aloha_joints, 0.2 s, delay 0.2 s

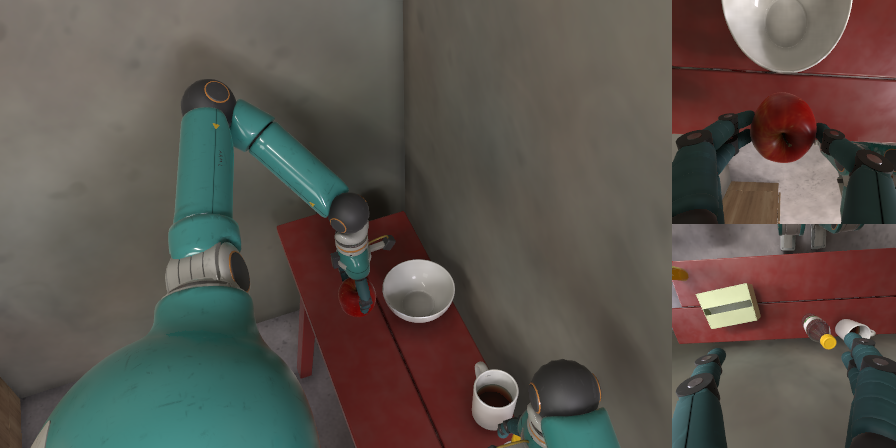R joints 121 71 -63 122 105 -97 -10, 438 -148 836, 0 0 -100, 0 100 0, 126, tips 0 -75 146, 12 74 147, -12 74 147. L joints 53 108 -47 134 -100 58 -38, 353 367 628, 1 0 -100, 0 -100 0, 63, tips 0 41 145, 12 -38 146, -12 -41 146. Torso joints 267. Camera 142 -443 1800, 15 64 -75, 95 -31 -8
[0.928, 1.890, -0.817, 2.331, -1.739, 1.014, -0.664, 0.50, 0.000, 0.041, 0.145, 0.012, -0.038, 0.146, -0.012, -0.041, 0.146, 2.112, 1.242, -1.108, 2.121, 1.828, -1.701, -0.176, 1.00, 0.000, -0.075, 0.146, 0.012, 0.074, 0.147, -0.012, 0.074, 0.147, 0.267]

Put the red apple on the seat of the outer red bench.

[0.822, 1.752, -0.889, 2.290, -1.973, 0.965, -0.577, 0.38, 0.000, 0.024, 0.142, 0.012, -0.026, 0.144, -0.012, -0.027, 0.145, 2.112, 1.242, -1.108, 2.122, 1.828, -1.701, -0.176, 1.00, 0.000, -0.075, 0.146, 0.012, 0.074, 0.147, -0.012, 0.074, 0.147, 0.267]
